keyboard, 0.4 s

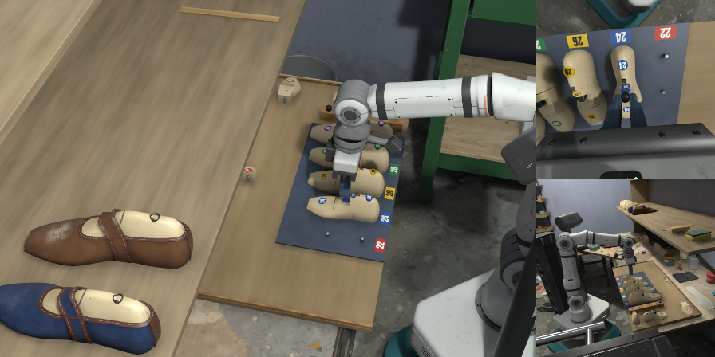R 166 1202 1206, 0 100 0, -23 0 -97, 11. Base. Camera 1293, 0 70 72, 100 0 0

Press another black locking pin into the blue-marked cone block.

> a1 f5 x11
